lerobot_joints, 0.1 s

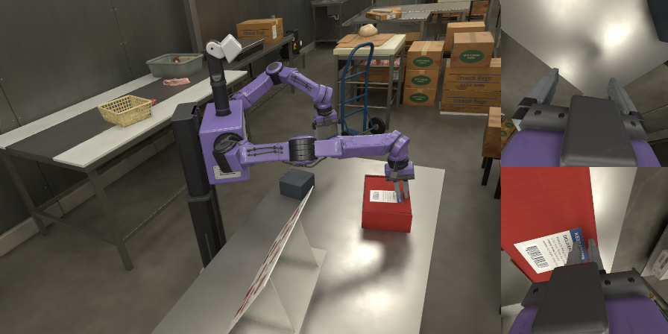R joints 105 30 57 50 -44 -85 -31, 690 -323 95, 17 -5 -98, 93 -32 17, 16. L joints 119 29 68 99 -43 -93 4, 502 80 163, 10 0 -99, -99 -4 -10, 94. Torso joints 676. Base. Camera 199 -1401 883, -4 87 -49, 99 -2 -12
{"right_j1.pos": 105.2, "right_j2.pos": 29.6, "right_j3.pos": 56.7, "right_j4.pos": 50.1, "right_j5.pos": -44.1, "right_j6.pos": -84.9, "right_j7.pos": -30.8, "right_grip.pos": 17, "left_j1.pos": 119.4, "left_j2.pos": 29.0, "left_j3.pos": 68.5, "left_j4.pos": 99.0, "left_j5.pos": -43.0, "left_j6.pos": -93.3, "left_j7.pos": 4.2, "left_grip.pos": 100, "t1.pos": 675.6, "forward.pos": 0.0, "left.pos": 0.0, "turn_left.pos": 0.0}

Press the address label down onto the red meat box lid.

{"right_j1.pos": 106.0, "right_j2.pos": 29.8, "right_j3.pos": 56.4, "right_j4.pos": 50.7, "right_j5.pos": -43.8, "right_j6.pos": -85.5, "right_j7.pos": -30.2, "right_grip.pos": 17, "left_j1.pos": 119.4, "left_j2.pos": 28.9, "left_j3.pos": 68.5, "left_j4.pos": 98.8, "left_j5.pos": -43.0, "left_j6.pos": -93.4, "left_j7.pos": 4.2, "left_grip.pos": 100, "t1.pos": 675.2, "forward.pos": 0.2, "left.pos": 0.0, "turn_left.pos": 0.0}
